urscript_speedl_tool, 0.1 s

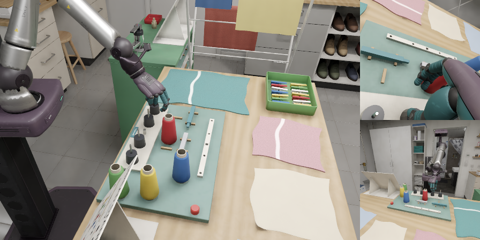R -81 640 895, 4 99 11, 84 3 -54, 41, tips 15 19 124, 24 75 125, 7 75 125, -10 41 57, -22 41 52. Base. Camera 1637, 1 62 78, 100 -1 0

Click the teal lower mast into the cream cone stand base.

speedl(in_tool([0.093, 0.101, 0.033, 0.11, 0.37, -0.39]), a=5)
rq_move(155)
set_thumb([0.009, 0.018, 0.000])
set_index([0.000, 0.000, 0.000])
set_middle([0.000, -0.010, 0.000])
set_ring([0.000, -0.004, 0.034])
set_little([0.004, -0.010, 0.029])
set_base([0.000, 0.000, 0.00])
